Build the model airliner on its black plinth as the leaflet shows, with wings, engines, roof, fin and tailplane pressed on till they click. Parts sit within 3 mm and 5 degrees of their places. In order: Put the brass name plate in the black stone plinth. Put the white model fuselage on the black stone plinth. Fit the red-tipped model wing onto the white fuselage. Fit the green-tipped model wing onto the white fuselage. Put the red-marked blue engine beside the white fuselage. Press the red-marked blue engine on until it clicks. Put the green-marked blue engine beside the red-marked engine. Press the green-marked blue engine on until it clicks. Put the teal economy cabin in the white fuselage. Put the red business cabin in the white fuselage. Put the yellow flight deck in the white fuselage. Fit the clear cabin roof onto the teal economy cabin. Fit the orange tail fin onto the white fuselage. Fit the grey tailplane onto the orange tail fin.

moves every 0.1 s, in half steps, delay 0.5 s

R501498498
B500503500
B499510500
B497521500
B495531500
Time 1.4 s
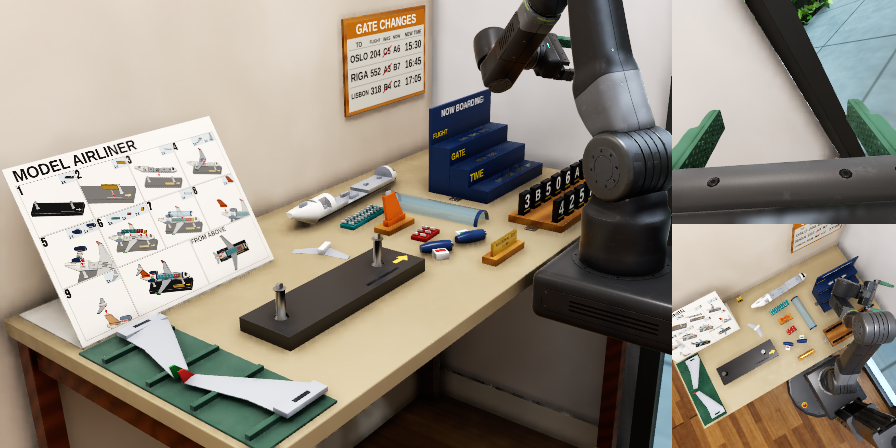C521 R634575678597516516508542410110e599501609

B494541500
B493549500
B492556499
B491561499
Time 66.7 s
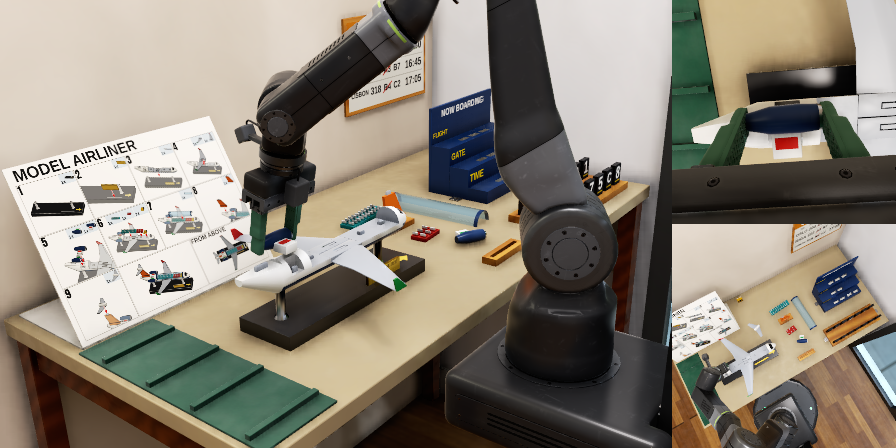C521 R467617532484598513564500577062e537497497

R499504502
R502504501
R504502501
R503502503503500499500
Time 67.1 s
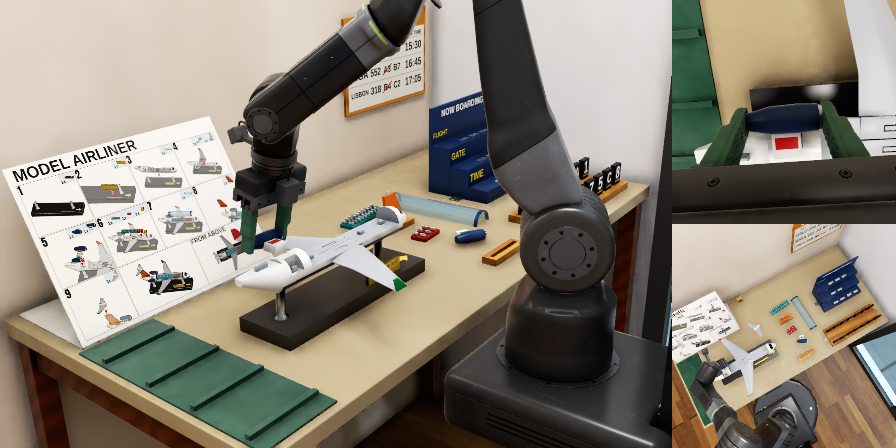C521 R463618536481598509564506577062e534498499

R503504503509500493500
R502508501515500488500
R503510497512500490500
R504510495508500495500
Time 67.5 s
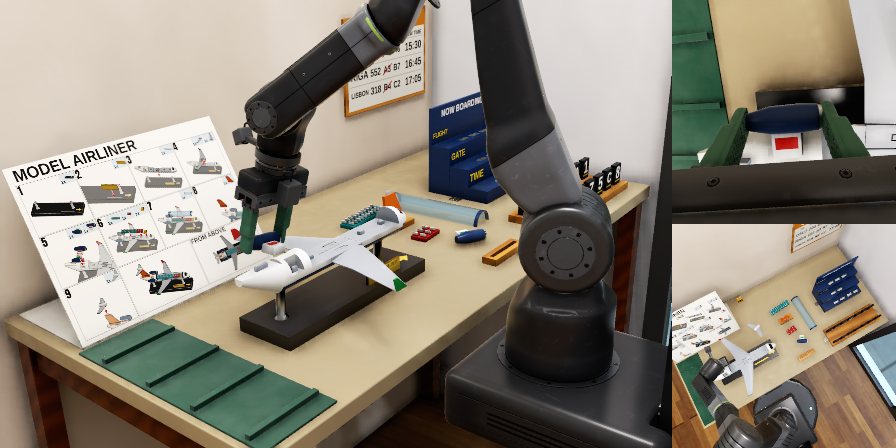C521 R463619536477597504564511576062e534498500

R503512497
R503514499
R503512499
R501510498
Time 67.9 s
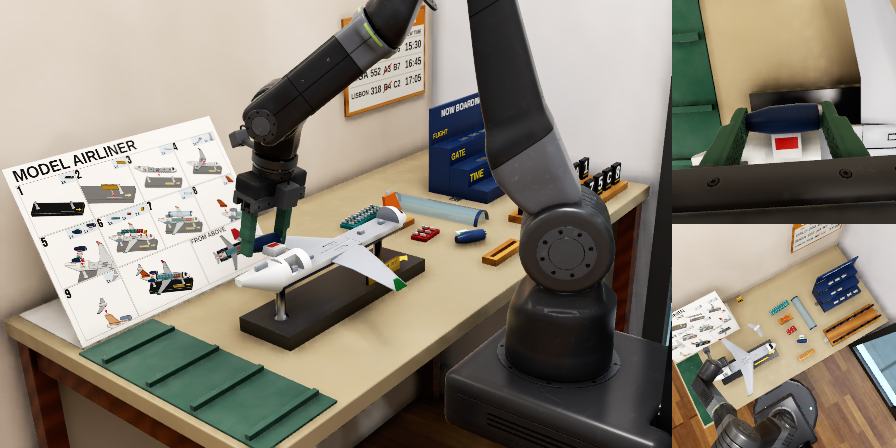C521 R463621536483598511564502577062e531499499

R500504500
R500498500
hold
hold
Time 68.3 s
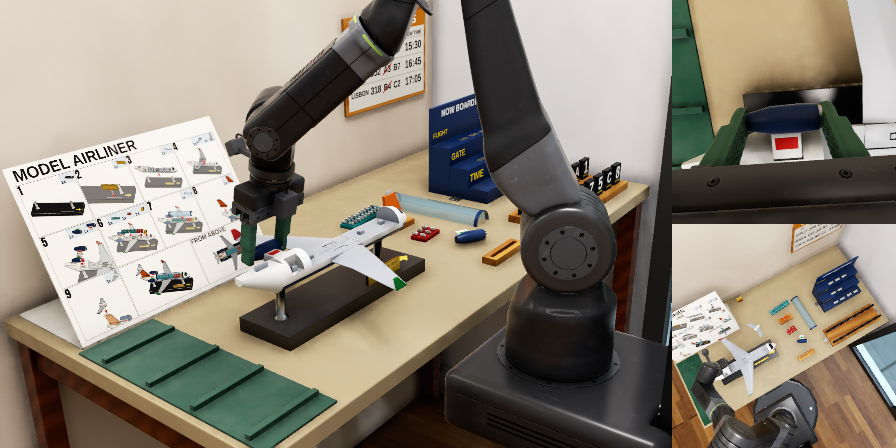C521 R463623536485598513564499577062e529499499

R500498500500500500520
hold
hold
hold
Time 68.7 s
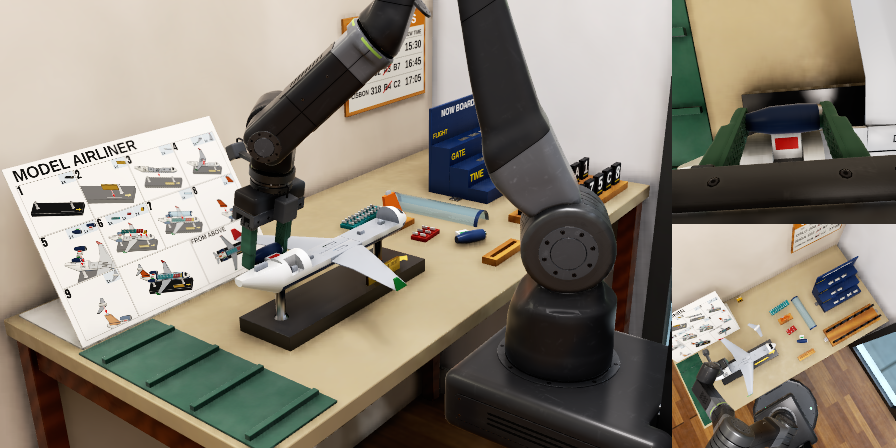C521 R463624536485598514564499577062e529500499

R503498499
R503488499
R504478501
R508466503498500499500
R513462505495500496500
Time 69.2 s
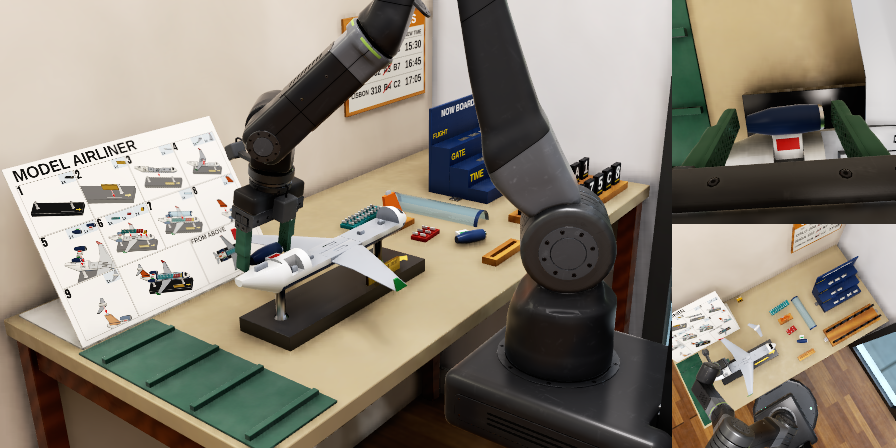C521 R463624536485598514564499577082e529500499

R528470510493500491500
R541486515488500485500
R547496517485500484500
R548502515485500484500
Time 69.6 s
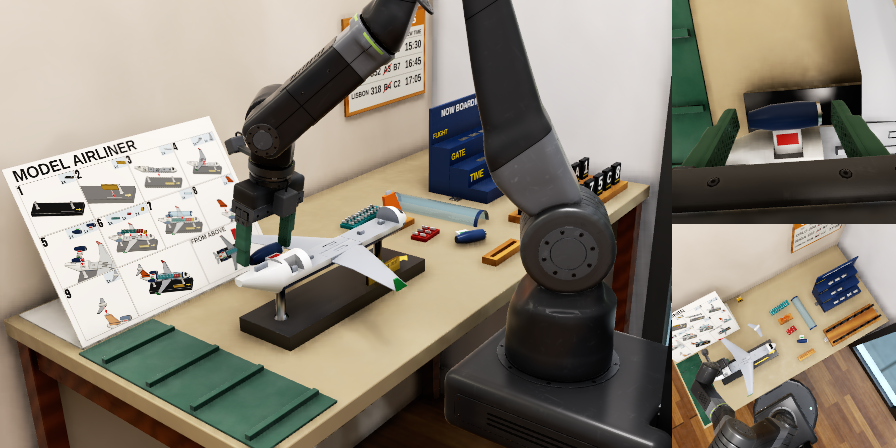C521 R464620536485598513564500577082e532498498

R534512511490500488500
R521520508496500492500
R509522503
R504516499
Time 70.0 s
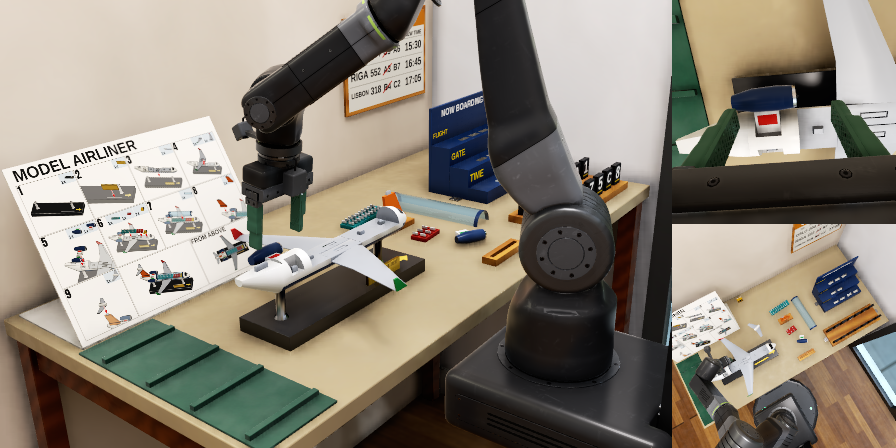C521 R471616539494600505564500577082e535497500

R501510498
R500510500
R502510501
R502512501
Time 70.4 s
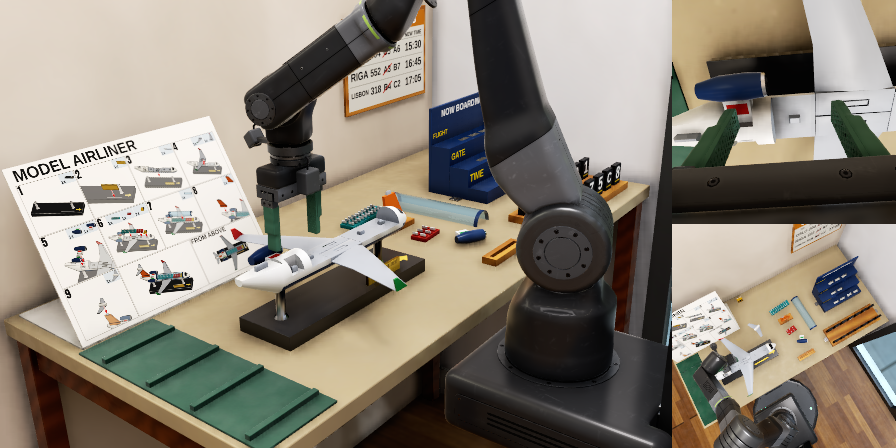C521 R476620540500600500564500577082e533498503

R502516501
R502520501501500498500
R502524501
R502526501
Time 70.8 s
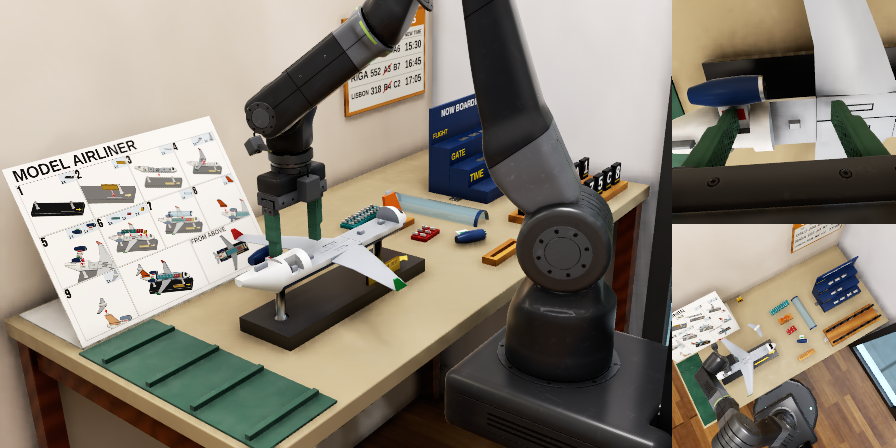C521 R476622540499600500564500577082e532499503

hold
hold
R504516501
R504510501
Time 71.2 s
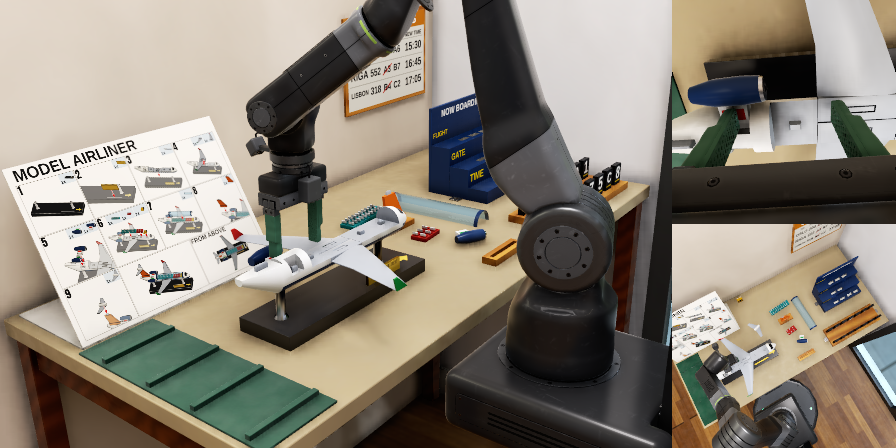C521 R476622540498600498564503577082e532499504

R502504501
R502500501
hold
hold
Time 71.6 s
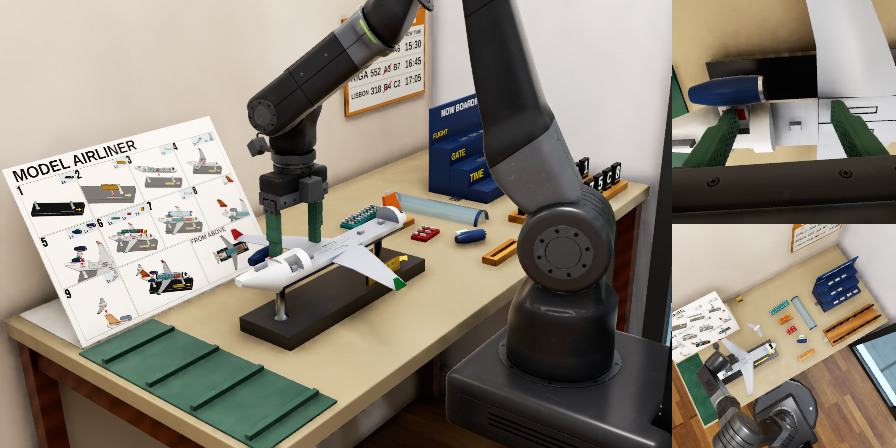C521 R476622540497600497564504577082e532499504

R502492501
R502482501
R502466501
R503456499
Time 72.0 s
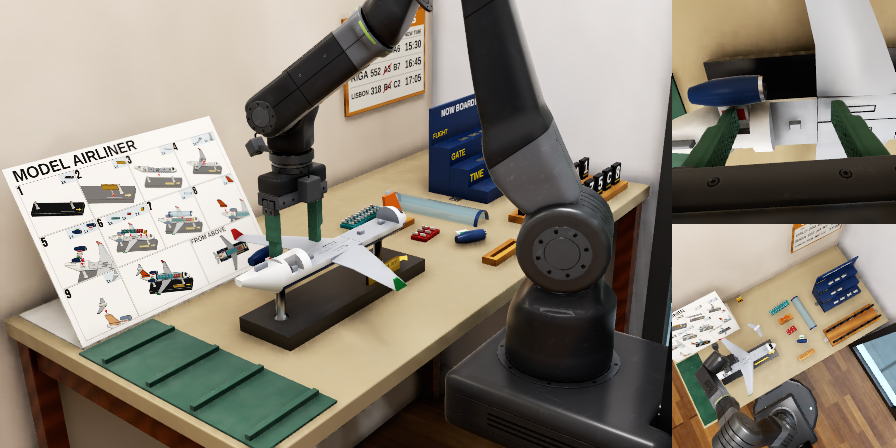C521 R476622540499600499564501577082e532499503

R503460499
R503474499
R500486500
hold
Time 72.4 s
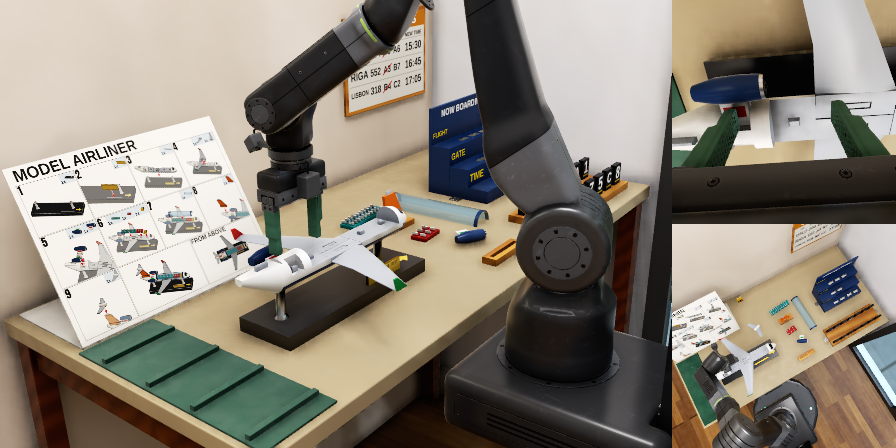C521 R476618540500600500564500577082e534498502

hold
hold
hold
hold
